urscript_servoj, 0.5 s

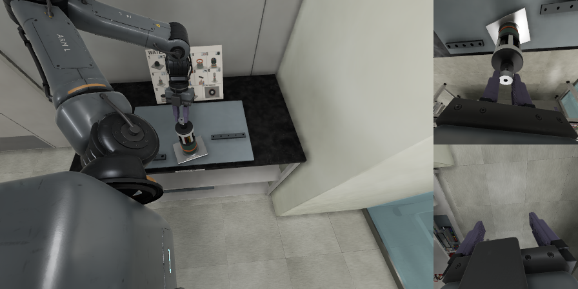R joints 4 0 8 96 -1 -100 -7, 455 -300 837, 0 0 -100, 0 -100 0, 94. L joints 49 125 -77 121 -68 27 -24, 128 534 1056, -13 -32 -94, 92 -39 1, 27. Torso joints 505. Base. Head 78 60. Camera 174 65 1622, 10 49 -87, 98 -21 0
servoj([0.0766, 0.0068, 0.1363, 1.6715, -0.0179, -1.7483, -0.1188]) # right
rq_move(0) # right
servoj([0.8571, 2.1757, -1.3397, 2.1075, -1.1857, 0.4641, -0.4248]) # left
rq_move(182) # left
set_torso([0.505])
set_base([0.000, 0.000, 0.0000])
set_head([1.3638, 1.0470])

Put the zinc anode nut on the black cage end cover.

servoj([0.8545, 2.1575, -1.3760, 2.0989, -1.1518, 0.4401, -0.4248]) # left
rq_move(253) # left
set_base([0.000, 0.000, -0.0001])
